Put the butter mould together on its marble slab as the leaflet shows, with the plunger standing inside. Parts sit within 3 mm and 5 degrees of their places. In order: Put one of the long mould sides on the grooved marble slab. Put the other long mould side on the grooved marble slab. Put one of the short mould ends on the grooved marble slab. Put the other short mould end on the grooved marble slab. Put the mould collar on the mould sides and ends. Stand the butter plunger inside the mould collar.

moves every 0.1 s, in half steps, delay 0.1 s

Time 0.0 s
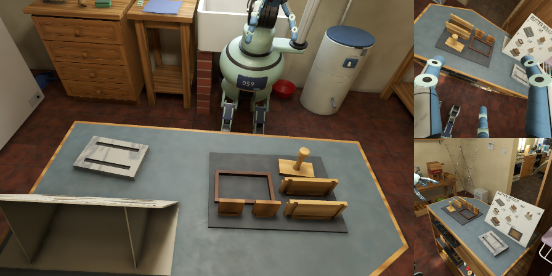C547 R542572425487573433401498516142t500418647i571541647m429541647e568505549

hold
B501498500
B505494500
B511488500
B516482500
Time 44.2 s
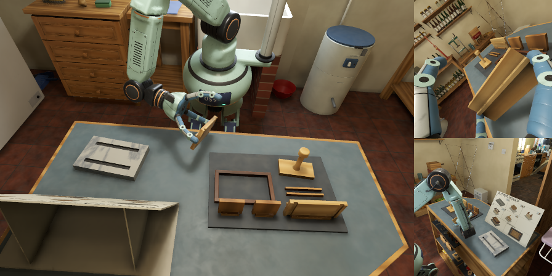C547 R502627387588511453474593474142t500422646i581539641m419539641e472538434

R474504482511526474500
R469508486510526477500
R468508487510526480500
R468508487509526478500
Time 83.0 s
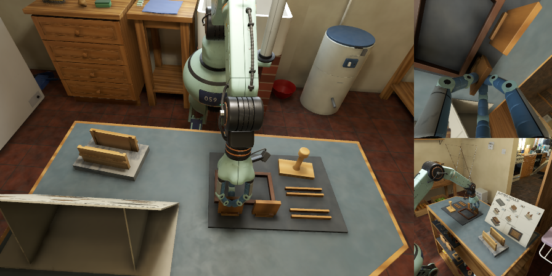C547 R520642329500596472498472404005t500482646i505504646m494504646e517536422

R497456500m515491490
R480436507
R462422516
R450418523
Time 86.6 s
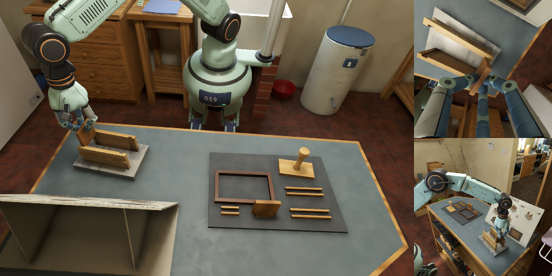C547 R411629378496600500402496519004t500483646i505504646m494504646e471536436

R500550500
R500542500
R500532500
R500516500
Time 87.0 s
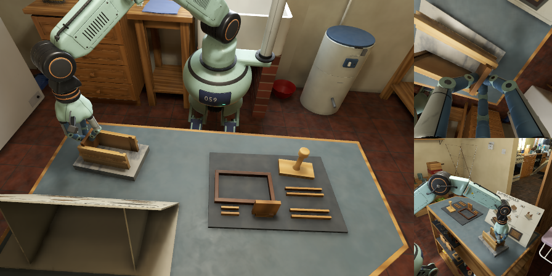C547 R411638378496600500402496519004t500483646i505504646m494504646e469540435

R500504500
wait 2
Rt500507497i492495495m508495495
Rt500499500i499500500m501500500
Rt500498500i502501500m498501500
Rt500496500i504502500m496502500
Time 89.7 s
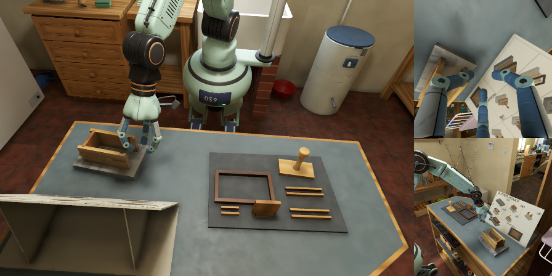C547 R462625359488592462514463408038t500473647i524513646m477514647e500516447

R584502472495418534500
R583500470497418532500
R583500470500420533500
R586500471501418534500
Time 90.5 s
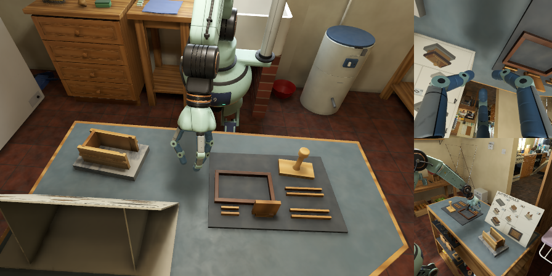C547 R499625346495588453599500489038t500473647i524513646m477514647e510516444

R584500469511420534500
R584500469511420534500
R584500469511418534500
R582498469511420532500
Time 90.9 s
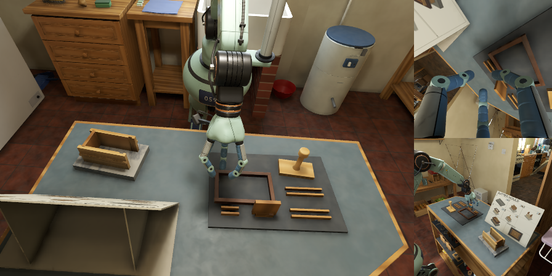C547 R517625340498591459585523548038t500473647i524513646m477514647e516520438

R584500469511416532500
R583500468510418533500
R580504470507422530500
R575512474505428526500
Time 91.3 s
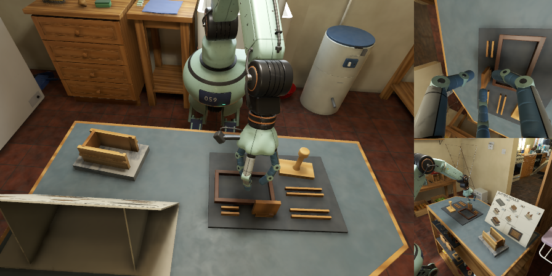C547 R535625333498594466534533588038t500473647i524513646m477514647e523527431

R556522481503444520500
R532532489502466513500
R514530495502484506500
R506516498
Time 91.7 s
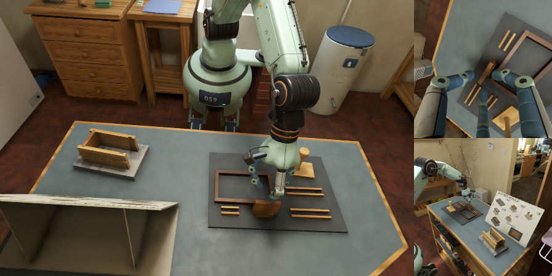C547 R544631330497595468503532595038t500473647i524513646m477514647e527532426

hold
hold
hold
R500514500500500497500
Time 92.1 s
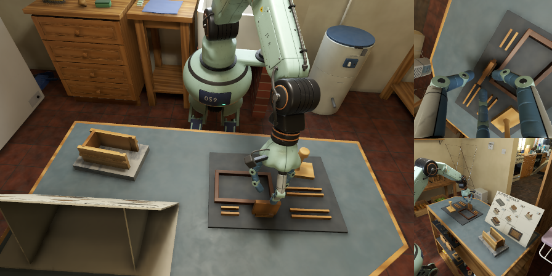C547 R544632330497595468503532595038t500473647i524513646m477514647e527532426

R500530500499500496500
R500540500
R501542502
R501536504
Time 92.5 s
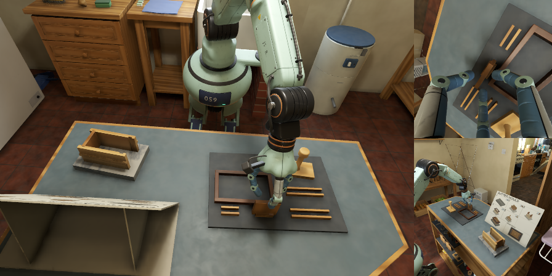C547 R544640331499595467503533594038t500473647i524513646m477514647e527535424

R500528507t500505500i496498500m505497500
R499516506
Rt500505500i496498500
Rt500505500i496498500m505497500
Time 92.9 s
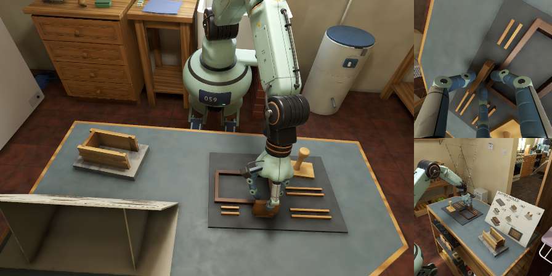C547 R544643331499594467503533594029t500478647i520512646m481511647e528536423

Rt500505500i496498500m505497500
Rt500505500i496498500m505497500
Rt500505500i496498500m505497500
Rt500505500i496497500m505497500
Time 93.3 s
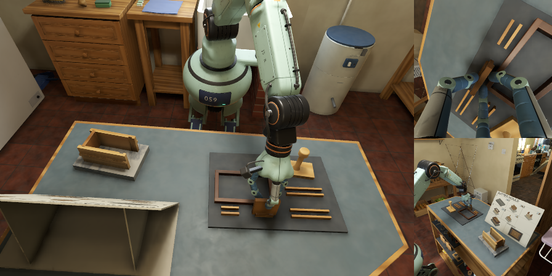C547 R544643331499594467503533594019t500483647i516510647m486508647e528536423

Rt500501500i496497500m505497500
Ri496497500m506496499
Ri495497500m506495499
Ri495497500m506495499
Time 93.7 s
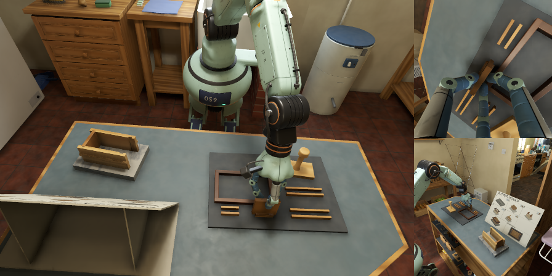C547 R544643331499594467503533594013t500482648i512507647m491507648e528536423

Ri495497500m506496499
Ri495497500m505496499
Ri494497500
Rt500506498i496497498m504496497
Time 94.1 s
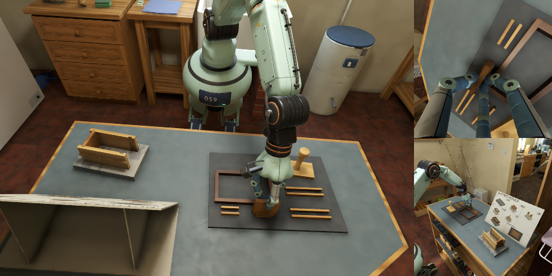C547 R544643331499595467503533594008t500481648i508505648m494505648e528536423

Rt500511495i490494493m511492493
R500500500t500516492i485491488m516489488
R500496500t500517492i484490488m518488487
R500478500
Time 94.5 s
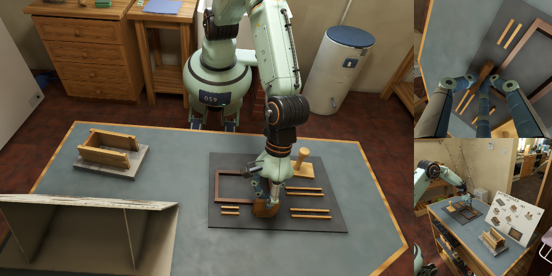C547 R544643332499595468503532595006t500483647i506505646m495505647e528536423

R497454500
R480432507
R461418514
R446416521
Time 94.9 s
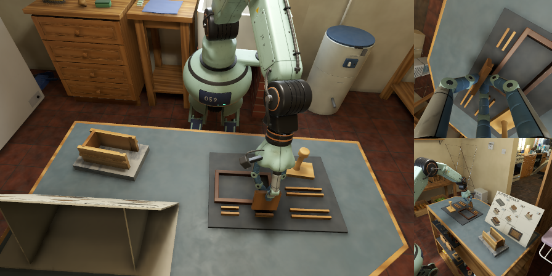C547 R540630333499594467503533594005t500484647i506505646m495505647e525529429

R434418525500502500500
R421434532502514496500
R409448536507530492500
R396472541510548487500
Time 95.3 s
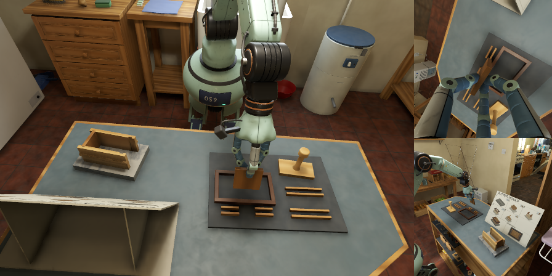C547 R523615340499595468514531594004t500484647i506505646m495505647e517520439

R385490544514562485500
R382500543515568486500
R381500542513570488500
R378502544513572490500
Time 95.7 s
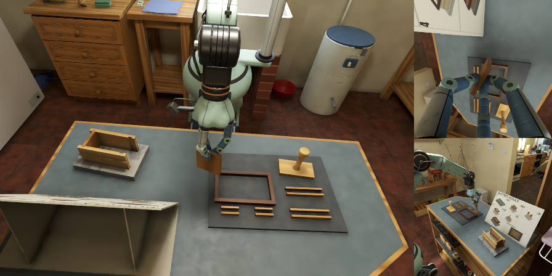C547 R498614349497598479560519578004t500484647i506505646m495505647e510518442

R378500547512572493500
R382500546512570493500
R381500544511572494500
R382502543512572499500
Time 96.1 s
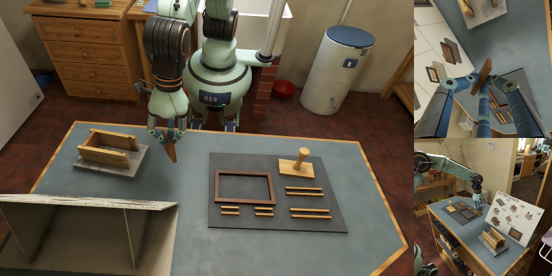C547 R472613360495599489593509537004t500484647i506505646m495505647e502518443

R384502545510570500500
R390506543508564501500
R400512537510558503500
R434520525507540502500
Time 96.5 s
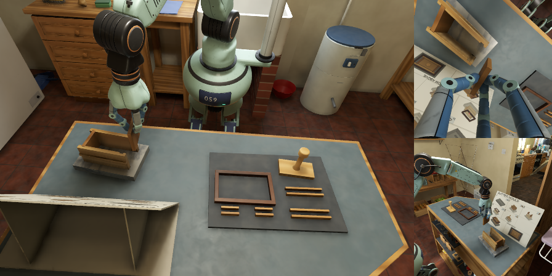C547 R448615370492600499599508490004t500484647i506505646m495505647e493522441

R461524514504524502500
R485516506
hold
R500500500500500503500
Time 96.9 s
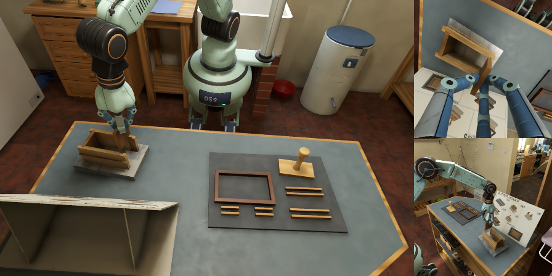C547 R443618372492600502597508479004t500484647i506505646m495505647e490524440

hold
hold
R503508498502502503500
R505518496502504506500
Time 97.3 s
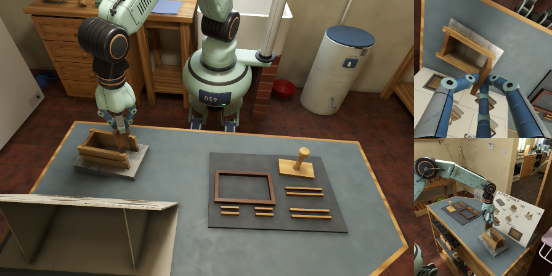C547 R443619372490599503597510479004t500484647i506505646m495505647e491524439

R504520495
R502516499501500502500
R500518500
R500524500
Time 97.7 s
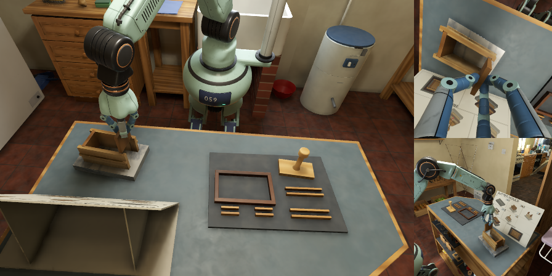C547 R444623371488599504597512478004t500484647i506505646m495505647e491525438

R500534500
R500544500
R500548500
R500550500
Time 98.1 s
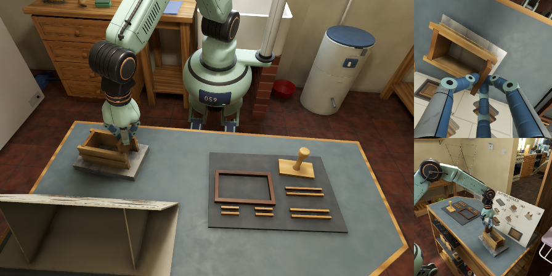C547 R444632371488599504597512478004t500484647i506505646m495505647e489528435

R500542500
R500532500
R500516500
R500504500
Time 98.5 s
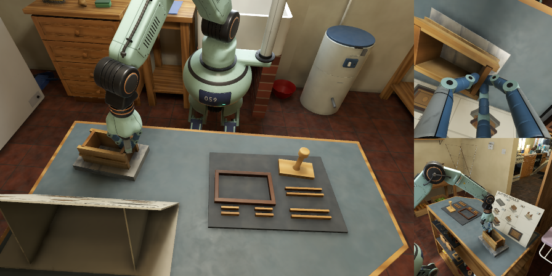C547 R443639371488599504597512478004t500484647i506505646m496505647e488530433

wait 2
Rt500507497i492495495m509493494
Rt500500501i499500500m501500500
Rt500498500i502501500m498501500
Rt500496500i504502500m496502500
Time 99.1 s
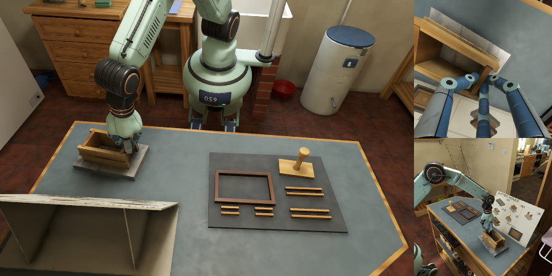C547 R444639371488599503597512478009t500482648i508506647m494506648e488530433

Rt500491498i510505499m487506499
Rt500491499m488505499
Rt500496499
Rt500503500m495501500
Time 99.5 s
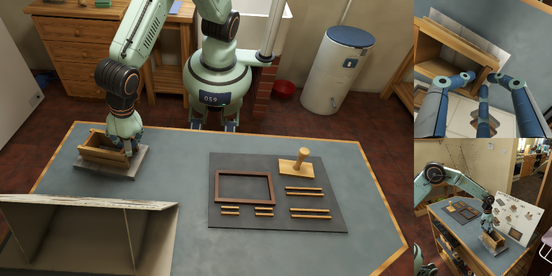C547 R443639371488599503597512478027t500474646i516510646m483511646e488530433

R503488500t500505500
R504466499
R525446494494498502500t500488500i513507500m488507500
R558436487484496505500t500475500i523513500m478513500
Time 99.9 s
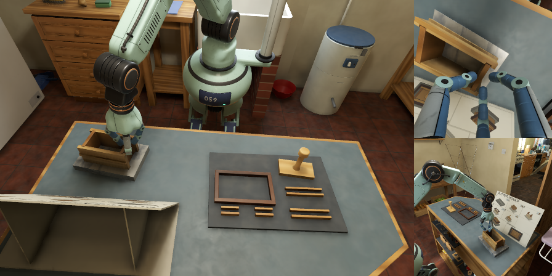C547 R446633370488599502597512478030t500477647i519512646m480512647e490527435

R592446479472492509500t500466500i532518500m469518500
R615472474457490512500t500462500i535520500m465520500
R628494471447488510500t500466500i529516500m471517500
R633500470446488505500t500476500i522512500m478513499
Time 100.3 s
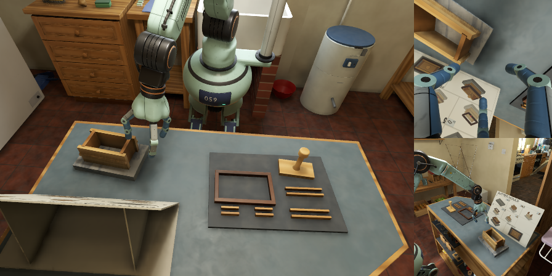C547 R468625364481594472597514481116t500433647i557533647m443533648e504515448

R633502468459488498500i513507499m487507499
R634502465479486488500t500495499m494503499
R630502463502488483500
R628500461527490482500
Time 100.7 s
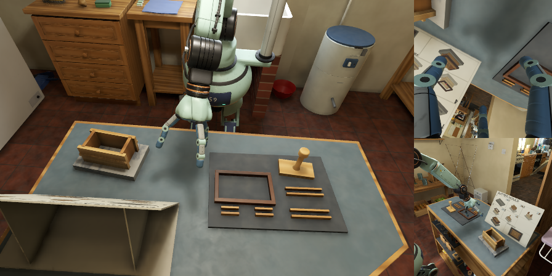C547 R497625356488589455599506487142t500420647i569540647m431540647e511513450

R624508462545490484500
R617524462558490487500
R592546469554492492500
R563568478541494494500
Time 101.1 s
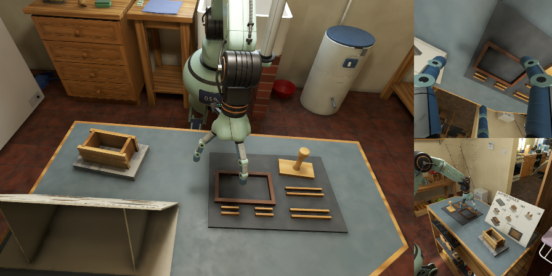C547 R521630350498599490600502495142t500420646i569540647m431540647e517525432

R534572489525498496500
R515560496
R504538499502500499500
R500516500
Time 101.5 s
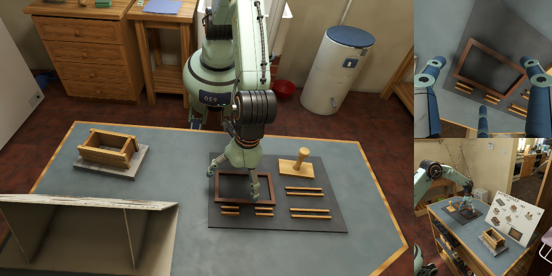C547 R526643349499600501600501496142t500420646i569540647m431540647e519535423

R498504501
hold
hold
R499514498
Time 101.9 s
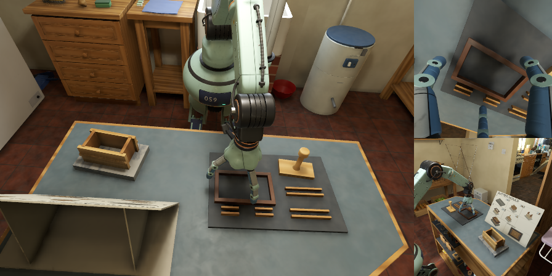C547 R526643349500600501600500496142t500420646i569540647m431540647e519535423

R498528497
R498538497
R499540498
R500536500
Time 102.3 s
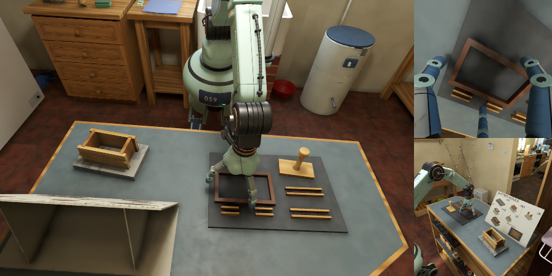C547 R525651348500600501600500496142t500420646i569540647m431540647e519539420

R501528502t500506500i495497500m504498500
R500514500t500507500
Rm504498500
Rt500503500i496498500m504498500
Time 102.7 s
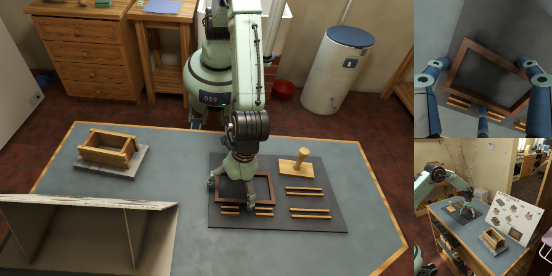C547 R525654348500600501600500496132t500427646i564537647m435537647e519540418

Rt500502500i496498500m504498500
Rt500502500i496498500m504498500
Rt500502500i496498500m504498500
Rt500503500i501500500m499500500
Rt500503500i501501500
Rt500503500
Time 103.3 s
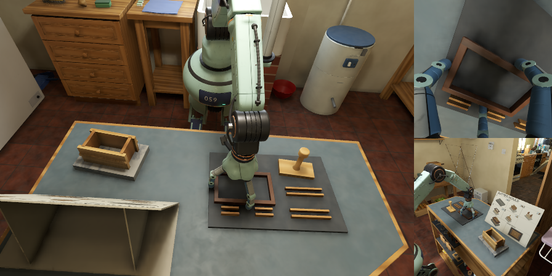C547 R525654348500600501600500496126t500430646i562535646m438536647e519540418

Rt500503500
Rt500503500
hold
Rt500500501i495497501m505498501
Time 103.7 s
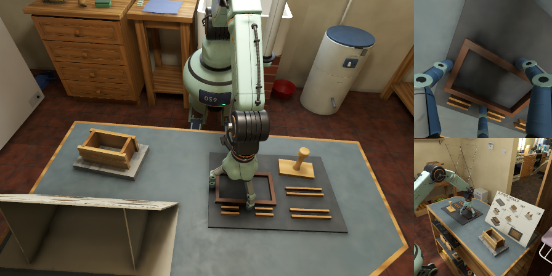C547 R525654348500600501600500496125t500434646i562536646m437536647e519540418

Rt500505501i489494502m511494502
Rt500510501i483490502m517491502
R500498500t500510501i483491502m516491502
R500480500
R497456500i484494502m516493502
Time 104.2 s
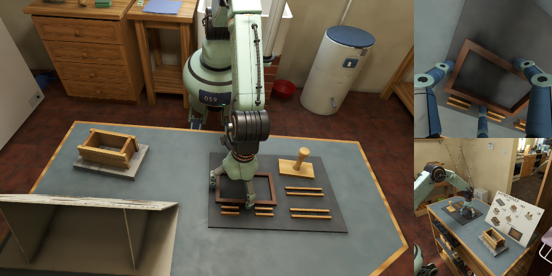C547 R525654348500600501600500496117t500438647i560532647m439532647e519540419

R479432506i483495502m517495502
R458418511t500504500i483496502m518496502
R444416515
R433422518m518496502
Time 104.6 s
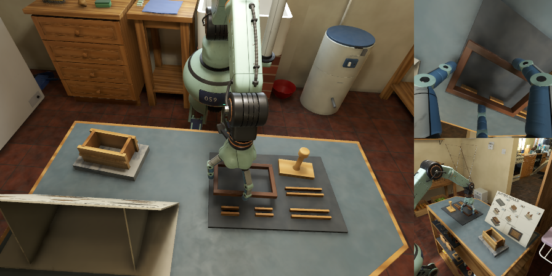C547 R519639350500600500600500496115t500439648i560532647m439532647e516531426

R420436520i482497501m518496502
R405452524501502502500
R390474527501504502500m519496502
R378490531502506499500m519497502
